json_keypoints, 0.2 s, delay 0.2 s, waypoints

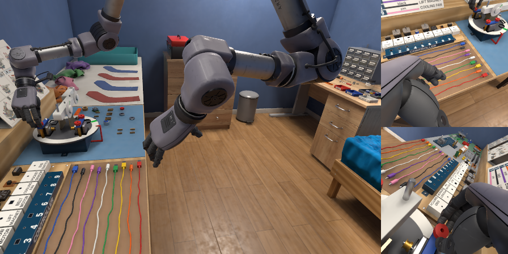R 383 -370 139, -8 8 -99, 42 91 3, 15, tips 11 31 123, 22 63 125, 5 60 125, -11 40 64, -27 38 58. L 181 210 269, -53 -26 -81, -77 55 32, 96, tips 15 12 123, 26 -105 124, 5 -106 125, -16 -106 122, -40 -102 103. Base. Camera 493 598 568, -60 -65 -46, -75 66 5
{"right": {"points": [393.0, -379.0, 258.5, 375.8, -385.9, 138.7, 390.6, -353.9, 139.9], "thumb": [11.5, 31.3, 123.5], "index": [21.9, 62.9, 125.1], "middle": [5.0, 60.4, 124.5], "ring": [-11.4, 40.3, 63.7], "little": [-27.2, 38.0, 57.9]}, "left": {"points": [244.1, 242.1, 365.6, 136.1, 242.4, 287.4, 225.4, 178.4, 250.0], "thumb": [15.0, 12.0, 123.1], "index": [25.9, -105.4, 124.4], "middle": [5.0, -106.2, 125.3], "ring": [-16.1, -106.3, 121.7], "little": [-39.7, -102.0, 103.2]}, "base": [0.0, 0.0, 0.000]}

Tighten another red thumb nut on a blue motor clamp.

{"right": {"points": [388.2, -375.2, 259.1, 371.9, -370.2, 139.9, 391.5, -365.1, 139.1], "thumb": [16.5, 46.6, 118.5], "index": [21.0, 53.2, 122.2], "middle": [5.0, 52.5, 120.5], "ring": [-11.4, 40.3, 59.3], "little": [-27.2, 38.0, 54.4]}, "left": {"points": [243.6, 243.0, 365.0, 135.6, 243.0, 287.0, 225.1, 179.4, 249.4]}, "base": [0.1, 0.0, 0.000]}
